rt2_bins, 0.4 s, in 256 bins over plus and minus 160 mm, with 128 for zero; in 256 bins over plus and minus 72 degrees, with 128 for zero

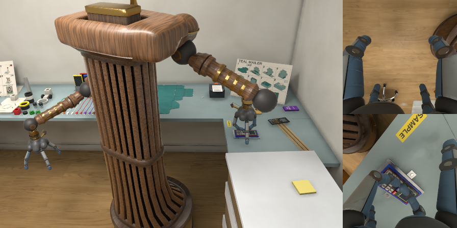R 446 -467 805, 4 2 -100, 49 -87 0, 3, tips 0 -11 163, 137 0 165, 0 11 163, -137 0 165. L -334 622 662, 0 0 -100, 96 -27 0, 195, tips 0 110 179, 110 0 179, 0 -110 179, -110 0 179. Base. Camera -1053 -930 1866, 70 48 -52, 54 -84 -4

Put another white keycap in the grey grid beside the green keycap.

0 128 128 132 128 128 128 240 128 123 128 128 128 128 128 133 128 128 128 128 128 128 128 128 128 128 0 128 128 128 128 128 128 128 128 128 128 128 128 128 128 128
